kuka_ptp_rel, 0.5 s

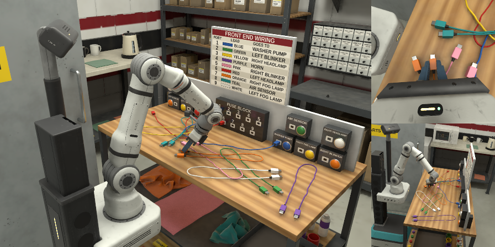R joints 12 13 121 28 69 -142, 421 23 23, -22 50 -84, 91 41 0, 17. Torso joints 362. Base. Camera -522 -926 748, 64 65 -41, 71 -70 0

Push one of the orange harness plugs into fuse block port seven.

PTP_REL {A1 1.79, A2 -5.19, A3 -8.24, A4 0.54, A5 9.75, A6 10.79}
GRIP(0.0)
